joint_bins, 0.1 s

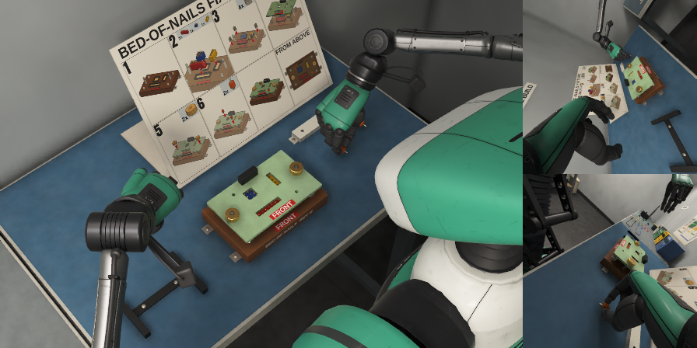R joints 63 70 -76 93 119 -65 -80, 428 -272 24, 0 4 -100, -1 100 4, 2, tips 15 33 124, 16 56 125, 7 45 63, -10 42 56, -22 42 51. L joints 59 69 -46 123 89 -59 -39, 463 163 218, 44 1 -90, -17 98 -7, 46, tips 15 -17 124, 24 -78 126, 6 -78 126, -10 -40 66, -22 -39 60. Torso joints 313. Camera -102 498 1156, 42 -43 -80, -73 -68 -1

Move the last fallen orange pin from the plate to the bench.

127 128 128 127 128 128 127 0 128 128 128 128 128 128 128 128 128 128 128 128 128 128 128 128 128 128 128 128 128 128 123 128 128 128 128 128 128 128 128 128 128 128 128 128 128 128 128
